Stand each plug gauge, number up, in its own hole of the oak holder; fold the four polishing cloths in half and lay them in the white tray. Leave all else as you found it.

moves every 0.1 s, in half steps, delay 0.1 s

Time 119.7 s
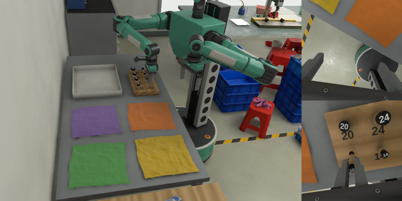C534 R515719613500600501479500598011e462654689 L563677543500600500447500585110e652649537

R502502502
R502504502
R501504504
R499504504
hold
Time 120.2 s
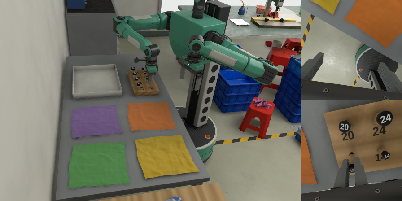C534 R515720613500600501479500598011e462654689 L563677543500600500447500585110e652649537

hold
R502498502
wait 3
R500502502
R500508502
R502512502
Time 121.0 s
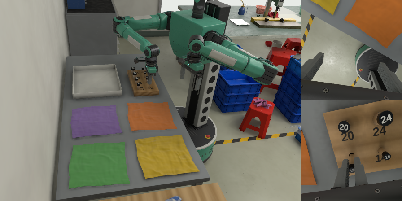C534 R515721613500600501479500598011e462655689 L563677543500600500447500585110e652649537

R504516502
R504512502
R504510502
R503506504
R503504504
